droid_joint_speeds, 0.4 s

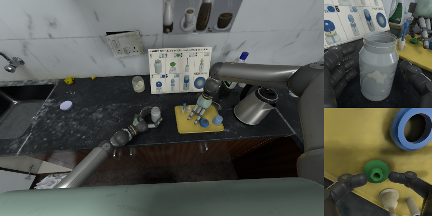R joints 88 38 -114 82 -65 5 -2, 561 -266 22, -4 4 -100, -73 68 6, 29, tips 0 -24 129, 23 100 132, 0 23 130, -23 102 129. L joints -2 29 -31 101 -14 8 110, 529 23 57, 65 -75 -9, -76 -65 0, 71, tips 0 45 145, 23 -44 147, 0 -44 147, -23 -44 146. Torso joints 776. Base. Head -2 54. Camera 128 -3 673, 59 -2 -81, -4 -100 0

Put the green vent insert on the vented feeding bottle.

[0.00, 0.00, 0.00, 0.00, 0.00, 0.00, 0.00, 0.77, 0.000, 0.000, 0.000, 0.000, 0.000, 0.000, 0.000, 0.000, 0.000, 0.000, 0.000, 0.000, 0.00, 0.00, 0.00, 0.00, 0.00, 0.00, 0.00, 0.53, 0.000, -0.016, 0.000, 0.000, 0.016, 0.000, 0.000, 0.017, 0.000, 0.000, 0.016, 0.000, 0.000, 0.000, 0.000, 0.000, 0.00, 0.00]
